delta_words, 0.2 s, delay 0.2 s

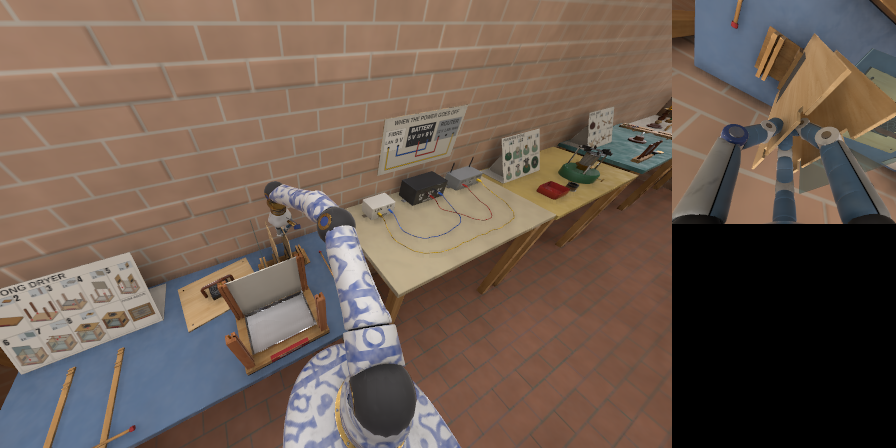R -234 679 706, -10 97 22, -89 1 -46, 0, tips 0 -9 146, 5 4 146, -5 4 145. Base. Camera 1617, 0 67 74, 100 0 0

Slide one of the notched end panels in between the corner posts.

R up 41 tipaway 0 open 37t500528480i468480468m531481470 B500500500
